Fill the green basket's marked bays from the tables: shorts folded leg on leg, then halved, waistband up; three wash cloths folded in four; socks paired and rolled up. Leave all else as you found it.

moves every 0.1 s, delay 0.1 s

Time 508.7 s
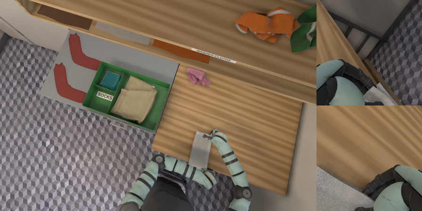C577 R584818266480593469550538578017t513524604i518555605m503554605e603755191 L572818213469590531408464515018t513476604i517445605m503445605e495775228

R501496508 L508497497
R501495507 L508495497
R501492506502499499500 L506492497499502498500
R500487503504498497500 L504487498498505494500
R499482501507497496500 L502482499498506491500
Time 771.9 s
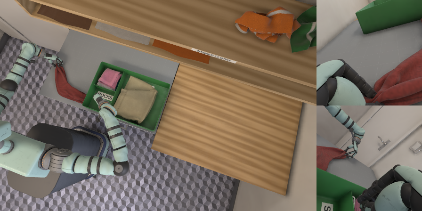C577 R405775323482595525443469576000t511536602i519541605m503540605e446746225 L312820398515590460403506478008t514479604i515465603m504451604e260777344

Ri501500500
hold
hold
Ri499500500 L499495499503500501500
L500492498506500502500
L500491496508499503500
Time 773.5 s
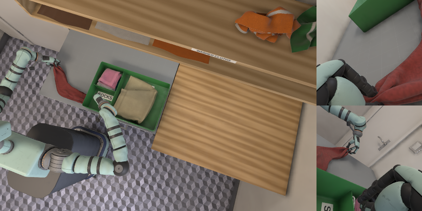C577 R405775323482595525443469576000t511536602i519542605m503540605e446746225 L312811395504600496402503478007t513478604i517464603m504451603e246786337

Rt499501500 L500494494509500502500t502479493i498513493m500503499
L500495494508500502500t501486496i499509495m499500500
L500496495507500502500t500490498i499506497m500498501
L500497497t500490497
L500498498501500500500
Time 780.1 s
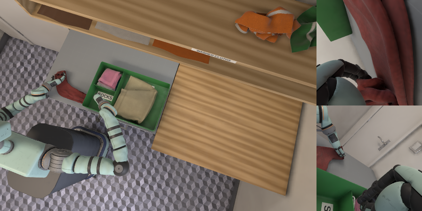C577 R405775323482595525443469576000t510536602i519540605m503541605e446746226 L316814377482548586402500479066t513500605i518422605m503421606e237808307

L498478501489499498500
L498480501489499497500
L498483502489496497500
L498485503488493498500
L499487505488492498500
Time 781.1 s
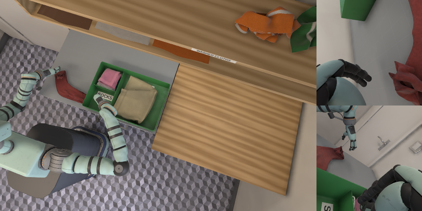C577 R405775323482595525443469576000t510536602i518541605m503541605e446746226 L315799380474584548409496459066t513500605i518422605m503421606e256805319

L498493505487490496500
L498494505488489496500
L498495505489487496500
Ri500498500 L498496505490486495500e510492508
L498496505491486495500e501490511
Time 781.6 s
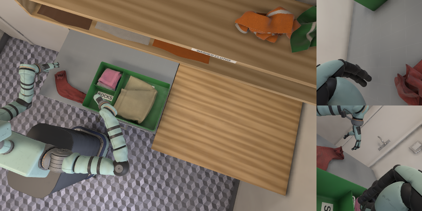C577 R405775323482595525443469576000t510536602i518541605m503541605e446746226 L315797383474594521419490442066t513500605i518422605m503421606e269802323

L496496506491486495500e498489512
L496496505491486494500e499490511
L497496505491486494500e505492508
L497497505490487495500e510494506
L497498505490487494500e505493507
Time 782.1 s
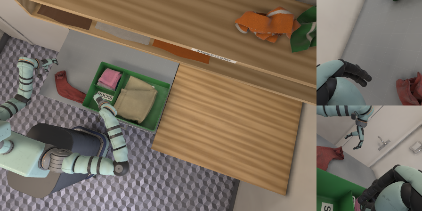C577 R405775323482595525443469576000t510536602i518541605m503541605e446746226 L314796386481598497436485424066t513500605i518422605m503421606e270797328

L498497504491486494500e498491509
L497497504491486495500e500492508
L496498504491486495500
L497498504491486494500
L497499503493486494500
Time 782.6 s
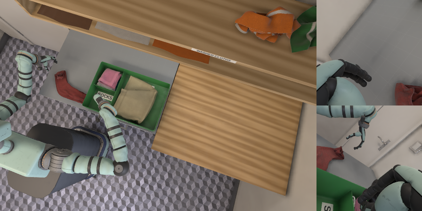C577 R405775323482595525443469576000t510536602i518541605m503541605e446746226 L313795388494597477454477414066t513500605i518422605m503421606e272793332

L497499503494485494500e496497502
L496498503495485494500e490497504
L496498502495486494500e493499503
L496500502495486494500
L497499502495485494500
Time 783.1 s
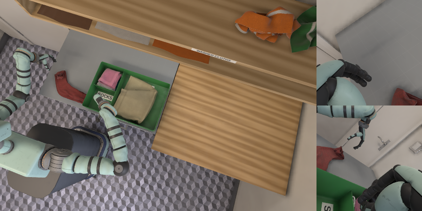C577 R405775323482595525443469576000t510536602i518541605m503541605e446746225 L313795390515593465479469407066t513500605i518422605m503421606e271792333

L498499501495486494500
L497500501495487495500
L497500502495487495500
L497500502496487495500
L497500501496487495500
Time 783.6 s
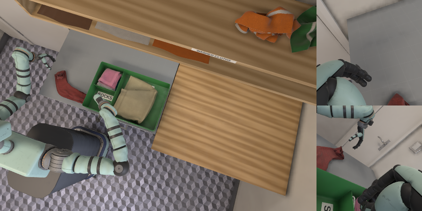C577 R405775323482595525443469576000t510536602i518541605m503541605e446746225 L312796391534586463500461408066t513500605i518422605m503421606e271793332

L497500500496488495500e496501499
L497500500496489495500e490500501
L497500500496490496500
L498499500498494497500
hold
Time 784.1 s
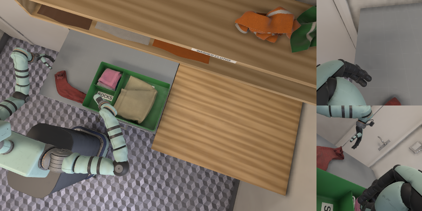C577 R405775323482595525443469576000t510536602i518541605m503541605e446746225 L312797392549580465516453413066t513500605i518422605m503421606e269794332

hold
hold
L499502498499499500500t500496499i500506500m500505499
L500506496498498500500t500490499i500512500m500511499
L500507496497498500500t500489500i500513500m500512500
L499508496497498501500t500497500i500502500m500501500
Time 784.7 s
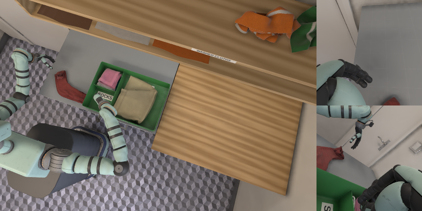C577 R405775323482595525443469576000t510536602i518541605m503541605e446746225 L312798392550579465517452414056t513496604i517428605m504426605e269795331

L499508495497498501500t500487499i500507499m500504499
L500508495497498500500t500496500i500503500m500504500
L500509496497498500500t500496500
Rt499501500 L500509496497498500500t500495500i500504500m500501500
L500509495497498500500t501484497i500510498m500504499
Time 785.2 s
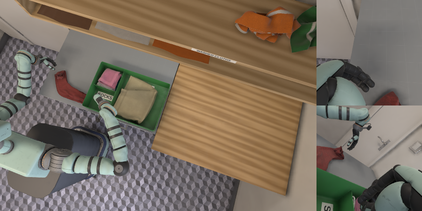C577 R405775323482595525443469576000t510536602i518541605m503541605e446746225 L313804389551578463521447418037t513485604i517436605m504435605e269797329

L500508495497498500500t500501500i500499500m500501500
L500507496498498500500
L499506497498498500500e494501500
L499503498
hold
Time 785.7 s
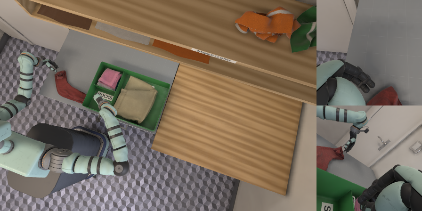C577 R405775323482595525443469576000t510536602i518541605m503541605e446746225 L313809388552576461524443422035t513484604i517437605m504436605e268798327

hold
hold
L499501499
L499505499
L499506498
L500506498
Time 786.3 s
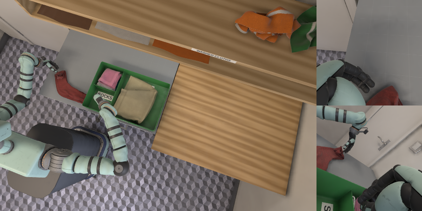C577 R405775323482595525443469576000t510536602i518541605m503541605e446746225 L313811387552576460524442422036t513485604i517436605m504436605e267799327

L500506497
L500505497
L501504497
L501503496
L501502495
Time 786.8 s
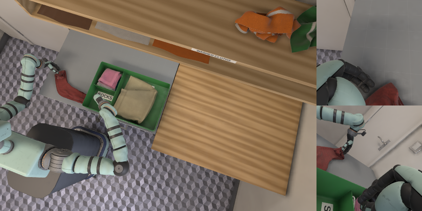C577 R405775323482595525443469576000t510536602i518541605m503541605e446746225 L314814386552576460524443422036t513485604i517436605m504436605e267800325

L501501494
L501501494
L500500494e495501499
L500499495e494500501
Rt500500499 L499499498
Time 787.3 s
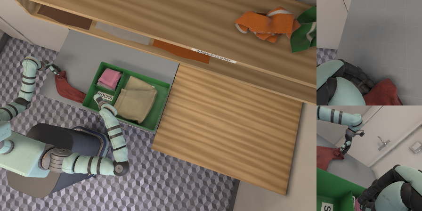C577 R405775323482595525443469576000t510536602i518541605m503541605e446746226 L315816384552576461524443422036t513485604i517436605m504436605e266802323

hold
hold
L500498498503500502500
L500499498507500504500
L500499497509501504500
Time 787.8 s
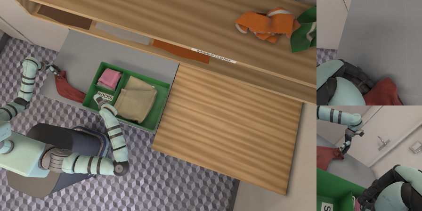C577 R405775323482595525443469576000t510536601i518541605m503541605e446746226 L315816383551577462525444421036t513485604i517436605m504436605e265802323

Rt499501500 L500499497509501504500
L500500497509501505500
L500500497510501505500
L500500498510501505500
L500500498509501505500
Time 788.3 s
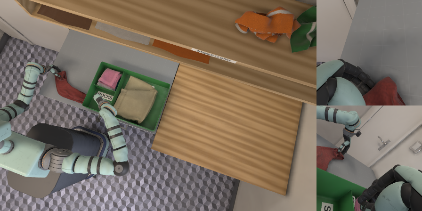C577 R405775323482595525443469576000t510536602i518541605m503541605e446746226 L315817383544586474528460413036t513485604i517436605m504436605e262805319

L499500497509501504500
L499500497508500503500
L500499498504500502500
hold
hold
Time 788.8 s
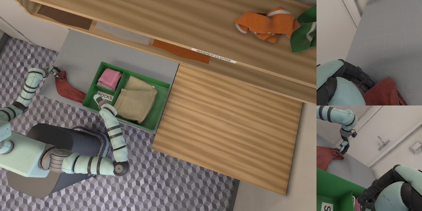C577 R405775323482595525443469576000t510536602i518541605m503541605e446746226 L315818382536593489529477407036t513485604i517436605m504436605e259806317

hold
L499499499t500495500i500504500m500505500
L499500498
L499500498i500504500
L500500498t500496500i500504500m500505500
L500500497i500504500
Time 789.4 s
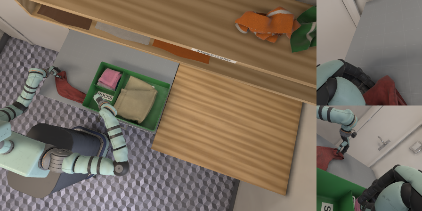C577 R405775323482595525443469576000t510536602i518541605m503541605e446746226 L316818382536593489529477407028t513481604i517440605m504441605e259807317

L499500497t500496500i500504500m500505500
L499499498t500496500i500504500m500505500
L500499498t500496500i500504500m500505500
L500500497t500496500i500505500m500505500
L500500497t500496500i500505500m500505500
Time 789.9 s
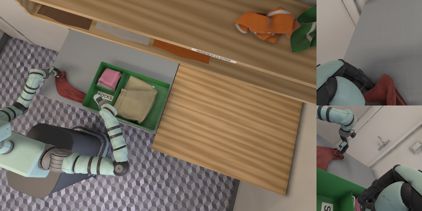C577 R405775323482595525443469576000t510536602i518541605m503541605e446746226 L316819381536593488529477407017t513476604i517446605m504447605e260807316

L500499497t499496500i500505500m500505500
Lt499495500i500505500m500505500
L499500498t500495500i500506500m500506500
Lt500494500i500506500m500506500
Lt500493499i500507499m500507499
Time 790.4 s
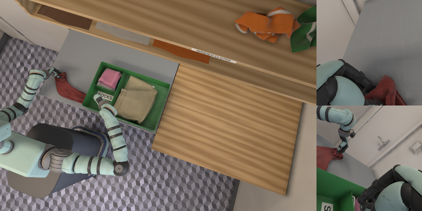C577 R405775323482595525443469576000t510536602i518541605m503541605e446746226 L316819380536593489529477407007t513473605i518452606m504453606e260807316

Lt500497499i500508498m500508499
Lt500494499i500504499m500504498
Lt501481494i499511496m500507496
Lt503470488i498518492m501510494
Lt504464482i497523488m501513492
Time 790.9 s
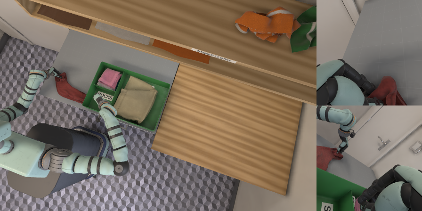C577 R405775323482595525443469576000t510536602i518541605m503541605e446746226 L316819380536593489529477407003t513472606i518457606m503456607e260807316

hold
hold
hold
hold
hold
hold
hold
hold
hold
hold
hold
Rt499501500
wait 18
L499499499501500500500
L499497499505500500500
L499495498508499501500
L499493497510499501500
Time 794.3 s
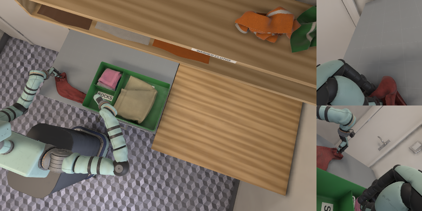C577 R405775323482595525443469576000t510536602i518541605m503541605e446746226 L316819379536593490529479407002t513471605i518457606m505456606e259808315

L500492497512499500500
L500492497512499500500
L499492497512499501500
L500492496513499501500
L500492496513499501500
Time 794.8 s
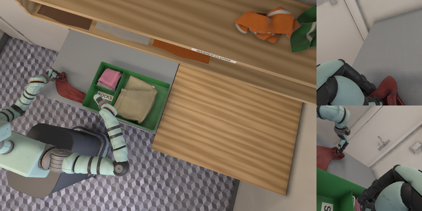C577 R405775323482595525443469576000t510536602i518541605m503541605e446746226 L316815379535593513531501405001t513471605i518457606m505457606e254809313

L500492496513500501500e487498500
Rt500501500 L500492495513500501500e488498500
L500493495512499501500e491499499
L500494495511499501500
L500494495511500501500
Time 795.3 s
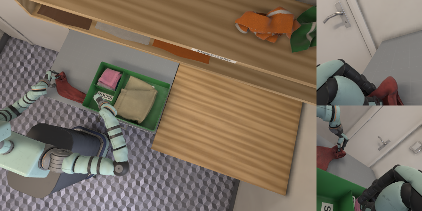C577 R405775323482595525443469576000t510536602i518541605m503541605e446746226 L317811377532588535532525409001t514471605i518457606m505457606e248809311

L500494495510500501500
hold
hold
hold
hold
L500496498505500501500
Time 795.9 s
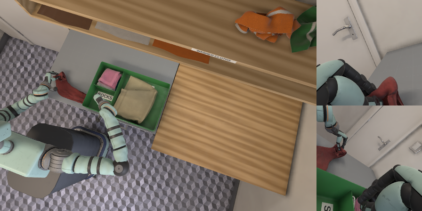C577 R405775323482595525443469576000t510536602i518541605m503541605e446746226 L317809376531583547532537413001t514471605i518457606m505456606e246809310

L500494495509500502500
Rm500499500 L500494494511500502500
L500494493512500502500
L500495492512500503500
Rm501499499 L501496492512499503500e496498502
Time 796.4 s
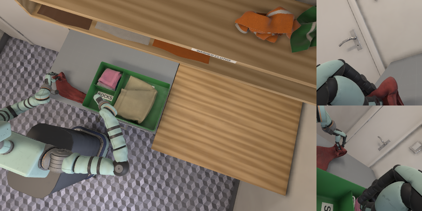C577 R405775323482595525443469576000t510536602i518541605m502542606e446746226 L317807374528575559531552420001t514470605i518457606m505456606e243809310

L501497492512499503500
L501499492512500503500
L501500492510499503500
L502500491508499502500
L502501491507499502500
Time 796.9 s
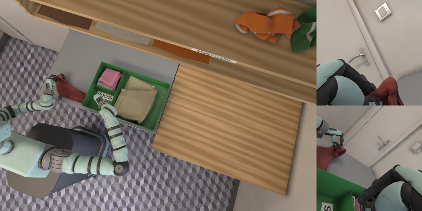C577 R405775323482595525443469576000t510536602i518541605m503542605e446746226 L318806371523562575528569434001t514470605i518457606m505456606e242809309

L502502491507499502500
L502502491507499502500
L502502491505499501500
L501501494503499501500
hold
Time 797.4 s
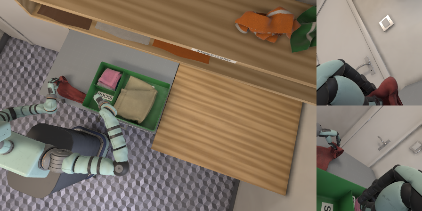C577 R405775323482595525443469576000t510536602i518541605m503542605e446746226 L320807366519553583527578444001t514470605i518457606m505456606e244810307

hold
hold
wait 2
L500500498
L502501495501498500500
L502502494501497500500
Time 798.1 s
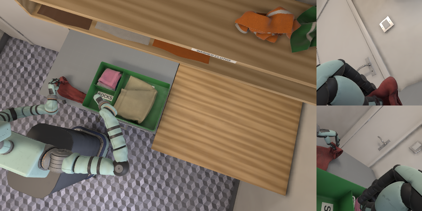C577 R405775323482595525443469576000t510536602i518541605m503542605e446746226 L320808365518552583527579445001t514470605i518457606m505456606e244811306

L503502494500497500500
L503502494501496500500
L503502493501496500500
L504502493500496500500
Rt500500499 L504502493500496500500
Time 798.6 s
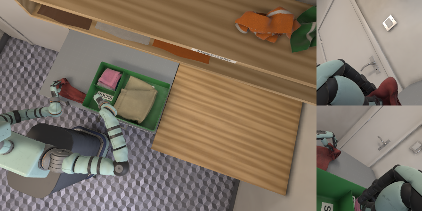C577 R405775323482595525443469576000t510536602i518541605m503542605e446746226 L322809362512551585530580448001t514470605i518457606m505456606e250813302

L504502493500496500500
L503501493500496500500
L503501494500496499500e511502496
L503501494499497499500
L504500494499497500500
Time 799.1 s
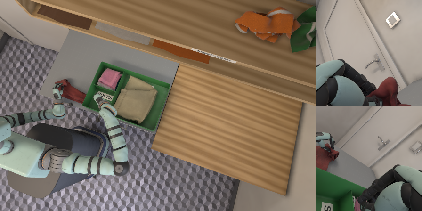C577 R405775323482595525443469576000t510536602i518541605m503542605e446746226 L325811358506552585535579450001t514470605i518457606m505456606e256815298

Rt499501500 L503500495500497500500
L501500496
L500499498500499500500
hold
hold
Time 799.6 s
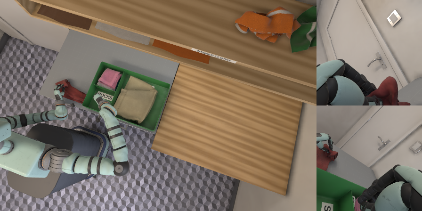C577 R405775323482595525443469576000t510536602i518541605m503542605e446746226 L326812356503552585537579451001t514470605i518457606m505456606e260816296

L499499499499499499500
L500500498499498498500
L501501498499498498500
L501501498498498499500
hold
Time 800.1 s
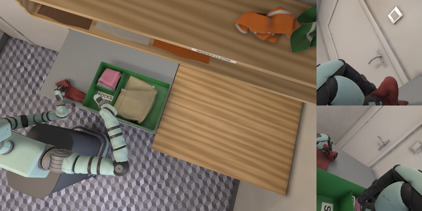C577 R405775323482595525443469576000t510536602i518541605m503542605e446746226 L327812356502554584539577450001t514470605i518457606m505456606e262816294

hold
L499498499
hold
Li497522489
L499498500t502476489i498513493m499506495
L498497501t500496497i499496499m499492499
L498497501t499511499i499485500m499488499
L498497501t498514499i497485499m500485499
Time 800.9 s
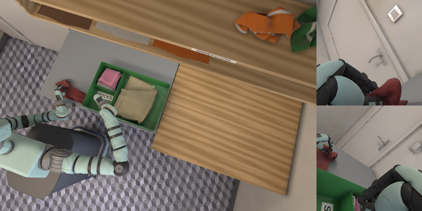C577 R405775323482595525443469576000t510536602i518541605m503542605e446746226 L327812356501555584540577449002t514470605i521457606m504455606e263816294

L498496501t499515500i498484499m500487500
L498496500t500506500i499492499m500494500
L497497500i499497500
L497497501
hold
